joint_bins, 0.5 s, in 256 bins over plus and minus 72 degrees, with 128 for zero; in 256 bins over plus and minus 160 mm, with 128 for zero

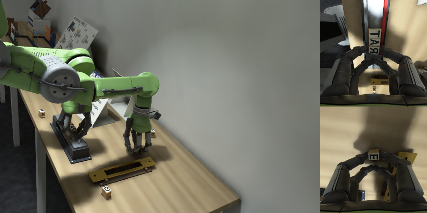R joints 3 -11 64 34 147 104 -121, 506 -218 26, 0 0 -100, -8 -100 0, 19, tips 18 -16 146, 18 18 146, -18 4 146, -18 -7 146. L joints -48 -23 67 53 139 120 -4, 338 -86 69, -1 0 -100, 98 -18 -1, 19, tips 18 18 146, 18 -17 146, -18 -4 146, -18 7 146. Torso joints 785. Base. Camera -80 -794 600, 69 59 -43, 70 -69 18

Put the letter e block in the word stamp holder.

128 128 128 128 128 128 128 8 128 128 128 128 128 128 128 128 128 128 128 128 128 128 128 128 128 128 128 55 128 139 131 128 114 132 128 113 134 128 142 133 128 128 128 128
